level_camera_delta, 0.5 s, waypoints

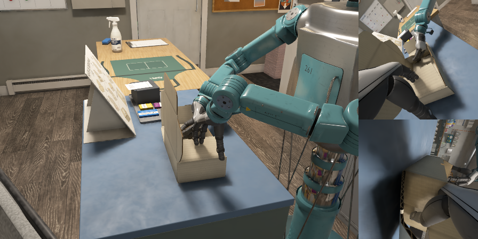R -5 545 955, -81 53 -24, 26 -4 -96, 0, tips 16 39 124, 21 52 124, 4 51 125. L 87 464 742, 4 100 -6, 49 -7 -87, 95, tips 15 9 124, 20 -101 125, 4 -102 125. Base. Camera 1430, 0 45 89, 100 0 0

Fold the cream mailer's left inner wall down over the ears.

R500507502500500503500t502517494i499493497m501489494 L491523518489508494486t500496501i501511500m500510500
